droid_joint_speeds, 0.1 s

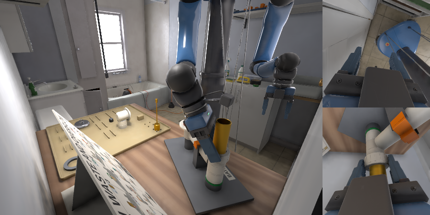R joints 11 17 87 29 -94 111, 580 -203 990, 23 45 -86, -89 45 0, 56. L joints -15 -22 130 0 -101 -25, 308 155 970, 11 -3 -99, -64 -77 -5, 70. Torso joints 816. Base. Camera 925 -356 1268, -92 0 -39, 0 100 -1

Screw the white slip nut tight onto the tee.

[-0.34, -0.49, 0.65, -0.76, 0.72, 2.06, 0.45, 0.01, 0.00, 0.00, 0.00, 0.00, -0.01, 0.26, 0.000, 0.000, 0.000, 0.00]
